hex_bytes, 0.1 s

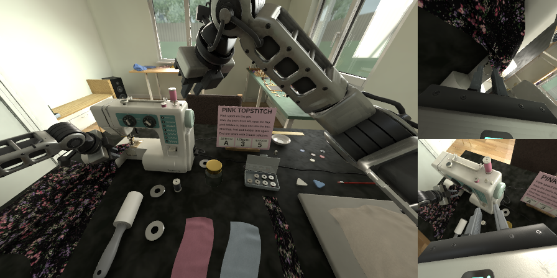R -47 104 376, -41 71 57, 81 0 59, 27. L -388 374 440, -2 80 60, -47 -54 70, 20. Base. Head 6 34. Camera 478, 0 57 82, 100 0 0

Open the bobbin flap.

800800800800800800C0B7AF7DA871868855562D16800800800800800
